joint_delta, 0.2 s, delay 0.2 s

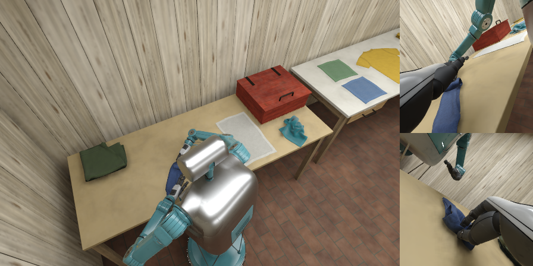R joints 46 32 -50 54 128 -81 -107, 455 -152 822, -9 58 -81, -13 80 59, 2, tips 15 37 125, 21 55 126, 0 54 127. L joints 30 47 -74 127 27 -24 24, 283 2 849, -1 -48 -88, -49 77 -41, 29, tips 56 -104 74, 27 -144 96, 4 -153 102. Torso joints 319. Base. Camera -281 397 2299, 43 -44 -78, -75 -66 -4

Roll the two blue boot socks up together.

R509515489536477518530498t505539479i498472486m505484491 L490520500511502516501499t499500500i500500500m500500500 B500500500
